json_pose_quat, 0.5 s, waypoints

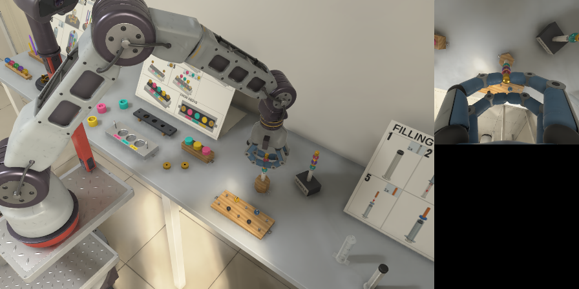R 658 484 939, 1 1 -100, 94 33 1, 8, tips 18 -12 130, 18 12 131, -18 7 128, -18 -6 128. Camera 965 -155 1697, -43 57 -71, 79 62 2
{"arm": {"position": [0.658, 0.484, 0.939], "rotation": [0.000, 0.580, 0.815, 0.004], "gripper": 0.008, "thumb": [0.018, -0.012, 0.130], "index": [0.018, 0.012, 0.131], "middle": [-0.018, 0.007, 0.128], "ring": [-0.018, -0.006, 0.128]}}

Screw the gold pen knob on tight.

{"arm": {"position": [0.640, 0.489, 0.939], "rotation": [0.000, 0.920, 0.391, 0.003], "gripper": 0.000, "thumb": [0.018, -0.008, 0.128], "index": [0.018, 0.004, 0.127], "middle": [-0.018, 0.005, 0.127], "ring": [-0.018, -0.005, 0.127]}}
